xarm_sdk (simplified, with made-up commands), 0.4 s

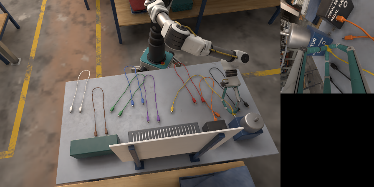R 733 -535 63, 46 -66 -59, -33 49 -81, 7, tips 0 -6 197, 12 5 199, -10 5 199. Base. Camera 506 -1121 1039, -27 40 -87, 88 47 -6
arm.set_servo_cartesian([732.5, -534.9, 62.9, -126.2, 0.3, -145.2])
arm.set_gripper_position(35)
arm.move_thumb(0.0, -6.0, 196.7)
arm.move_index(11.6, 5.0, 198.6)
arm.move_middle(-10.3, 5.0, 198.8)
base.move(0.0, 0.0, 0.0)

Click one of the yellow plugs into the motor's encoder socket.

arm.set_servo_cartesian([732.7, -536.9, 60.2, -125.9, 0.0, -144.7])
arm.set_gripper_position(57)
arm.move_thumb(0.0, 4.3, 193.0)
arm.move_index(-15.5, -2.6, 186.8)
arm.move_middle(16.6, -4.0, 186.9)
base.move(0.0, 0.1, 0.0)
